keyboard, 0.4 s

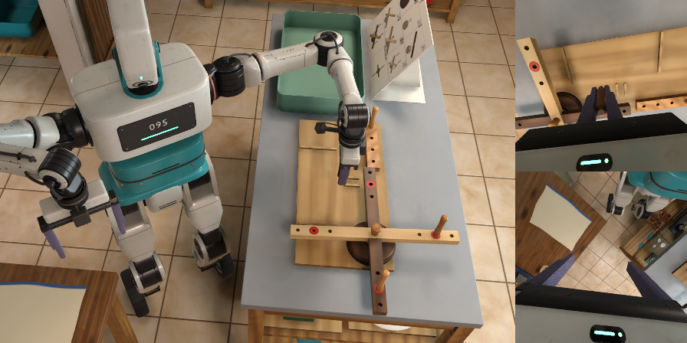R -362 1061 629, 0 100 0, 89 0 46, 128. L 261 1253 957, 1 100 1, 7 -1 100, 17. Base. Camera 2225, 1 79 61, 100 -1 0

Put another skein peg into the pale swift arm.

L> a45 r7 s80 x17
